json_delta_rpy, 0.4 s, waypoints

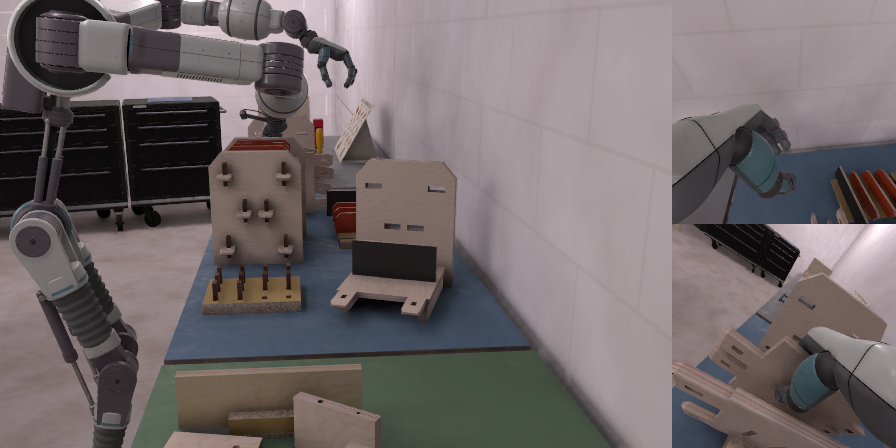R 573 327 150, 0 0 -100, 21 98 0, 7, tips 22 44 153, 34 71 154, 9 72 154. L 812 356 416, -1 -47 -88, -100 2 -1, 42, tips 21 -27 153, 34 -89 154, 9 -89 154. Base. Camera 170 -1879 565, 26 93 -26, 96 -27 -1

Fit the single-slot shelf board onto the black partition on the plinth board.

{"right": {"position": {"x": -1.2, "y": -0.3, "z": 164.8}, "rotation": {"roll": -0.1, "pitch": 0.0, "yaw": 0.0}, "grip": 0.00, "thumb": {"thumb_x": 2.1, "thumb_y": 21.4, "thumb_z": -7.7}, "index": {"index_x": -1.8, "index_y": -10.6, "index_z": -3.6}, "middle": {"middle_x": -1.0, "middle_y": -10.6, "middle_z": -5.0}}, "left": {"position": {"x": -0.8, "y": -0.4, "z": -0.2}, "thumb": {"thumb_x": 0.2, "thumb_y": -0.1, "thumb_z": 0.0}, "index": {"index_x": 0.0, "index_y": -0.1, "index_z": 0.0}, "middle": {"middle_x": 0.2, "middle_y": 0.2, "middle_z": 0.7}}, "base": {"forward": 0.0, "left": -0.1, "turn_left": 0.0}}
